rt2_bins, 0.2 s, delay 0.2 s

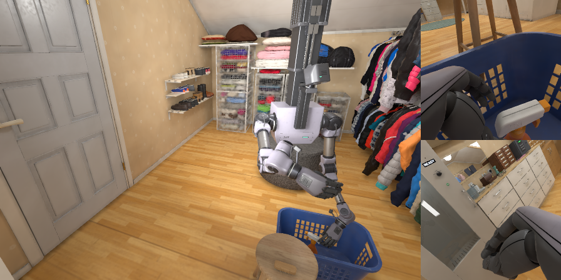R 705 -75 942, -12 94 -31, 99 12 0, 0, tips 12 41 124, 21 50 125, 5 51 126, -11 51 122, -29 52 109. L 314 175 238, -25 -37 -89, -82 58 -1, 60, tips 15 -9 124, 24 -85 126, 5 -84 126, -14 -85 122, -36 -85 110. Base. Camera 1335 -499 1394, -92 -4 -40, -4 100 -2

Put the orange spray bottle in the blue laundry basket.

0 128 128 128 128 128 128 255 128 128 128 128 128 128 128 128 128 128 128 128 128 128 128 130 130 167 128 128 128 64 128 131 128 128 125 128 128 126 128 128 125 128 127 126 127 128 128 128
